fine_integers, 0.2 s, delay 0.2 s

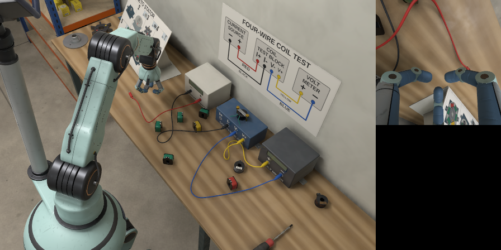R 441 347 87, -1 7 -100, -33 94 7, 25, tips 0 -21 133, 18 10 133, -18 10 133. Base. Camera -86 -629 1173, 38 51 -77, 80 -60 0
44118,34675,8711,-5234,30939,1156,2540,0,-2080,13298,1774,1037,13276,-1800,1034,13275,0,0,0

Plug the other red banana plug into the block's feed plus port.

40287,39794,8596,-15011,27597,451,2514,0,-2080,13300,1746,1058,13277,-1807,1046,13269,6,-4,-2
